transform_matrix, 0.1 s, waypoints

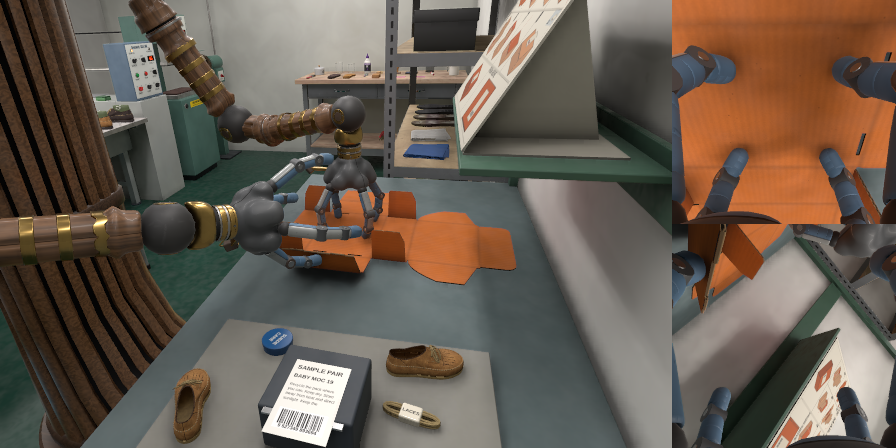R 642 -95 168, 64 74 -20, 13 16 98, 184, tips 0 -99 181, 104 0 179, 0 105 179, -104 0 179. L 647 175 21, 0 -1 -100, -67 74 -1, 120, tips 0 69 179, 69 0 179, 0 -70 179, -70 0 179. Base. Camera 854 -796 500, -22 87 -44, 97 23 -4
right matrix: -0.762 0.126 0.635 0.642 0.648 0.161 0.745 -0.095 -0.009 0.979 -0.204 0.168; gripper: 0.184; thumb: 0.000 -0.099 0.181; index: 0.104 0.000 0.179; middle: 0.000 0.105 0.179; ring: -0.104 0.000 0.179
left matrix: -0.741 -0.672 0.005 0.647 -0.672 0.741 -0.005 0.175 0.000 -0.007 -1.000 0.021; gripper: 0.120; thumb: 0.000 0.069 0.179; index: 0.069 0.000 0.179; middle: 0.000 -0.070 0.179; ring: -0.070 0.000 0.179
base: 0.000 0.000 0.000

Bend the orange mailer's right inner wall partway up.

right matrix: -0.754 0.120 0.645 0.640 0.656 0.139 0.742 -0.138 -0.001 0.983 -0.183 0.144; gripper: 0.187; thumb: 0.000 -0.103 0.180; index: 0.105 0.000 0.179; ring: -0.105 0.000 0.179
left matrix: -0.742 -0.670 0.000 0.645 -0.670 0.742 -0.001 0.172 0.001 -0.001 -1.000 0.005; gripper: 0.123; thumb: 0.000 0.070 0.179; index: 0.071 -0.003 0.181; middle: -0.001 -0.073 0.179; ring: -0.070 -0.005 0.180
